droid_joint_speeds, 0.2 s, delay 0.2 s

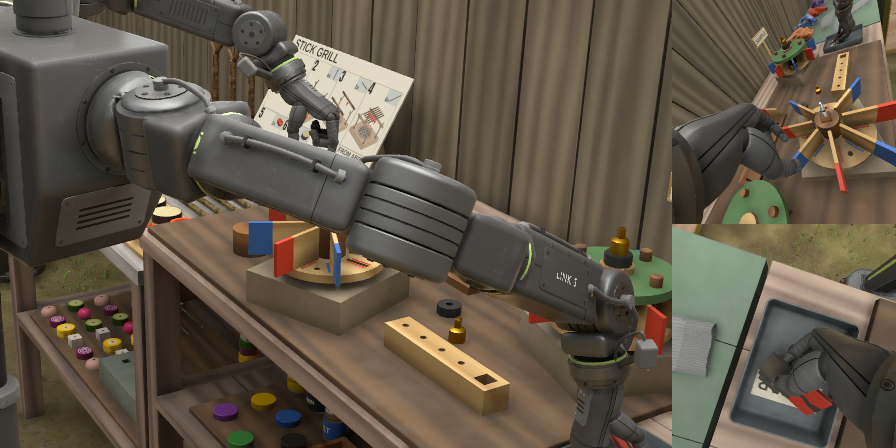R joints 98 87 -127 88 75 -61 -138, 391 -620 33, 51 -52 -68, -66 27 -70, 1, tips 13 31 104, 18 46 106, 4 44 105, -11 40 103, -23 41 92. L joints 106 39 -111 104 108 -39 3, 500 42 199, -15 -10 -98, -55 84 0, 17, tips 13 -19 105, 13 -60 105, 6 -37 62, -8 -34 55, -17 -33 50. Torso joints 713. Base. Camera -557 -1137 705, 64 68 -36, 74 -68 3

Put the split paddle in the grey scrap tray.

[0.03, 0.07, 0.03, 0.11, -0.06, -0.07, 0.04, 0.99, 0.000, -0.060, 0.020, 0.004, 0.045, 0.019, 0.000, 0.011, 0.005, -0.006, 0.021, 0.007, 0.000, 0.000, 0.000, 0.00, 0.00, 0.00, 0.00, 0.00, 0.00, 0.00, 0.79, 0.000, 0.000, 0.000, 0.000, 0.000, 0.000, 0.000, 0.000, 0.000, 0.000, 0.000, 0.000, 0.000, 0.000, 0.000, 0.000, 0.000, 0.000, 0.00]
